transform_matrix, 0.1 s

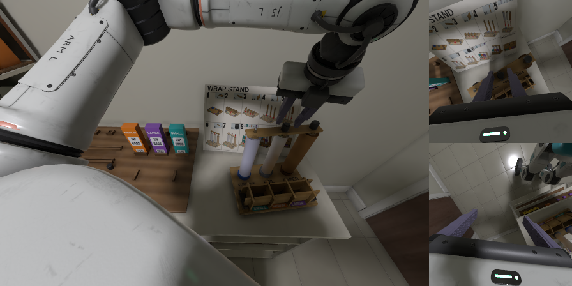R 340 -390 311, 0 0 -100, 0 100 0, 128. L 528 56 284, 39 12 -91, 30 -95 0, 38. Base. Head 34 45. Camera 138 45 525, 59 39 -71, 56 -83 0
right matrix: -1.000 0.000 0.000 0.340 0.000 1.000 0.001 -0.390 0.000 0.001 -1.000 0.311; gripper: 0.128
left matrix: 0.871 0.302 0.388 0.528 0.276 -0.953 0.122 0.056 0.407 0.001 -0.913 0.284; gripper: 0.038
base: 0.000 0.000 0.000
head: 0.593 0.786

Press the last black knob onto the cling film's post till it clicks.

left matrix: 0.873 0.310 0.376 0.521 0.283 -0.951 0.128 0.067 0.397 -0.005 -0.918 0.305
